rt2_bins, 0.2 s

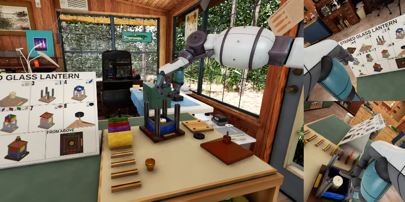R 807 -395 160, 4 10 -99, 33 94 11, 0, tips 24 45 133, 27 68 135, 9 56 78. L 739 171 348, 0 0 -100, -100 0 0, 119, tips 22 14 152, 30 -130 154, 6 -130 154. Base. Camera 319 20 311, 79 -55 -26, -57 -82 0

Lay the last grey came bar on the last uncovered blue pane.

0 124 124 121 128 127 142 255 128 128 128 128 128 128 128 128 128 128 128 128 128 128 128 0 128 128 128 128 128 128 128 128 128 128 128 128
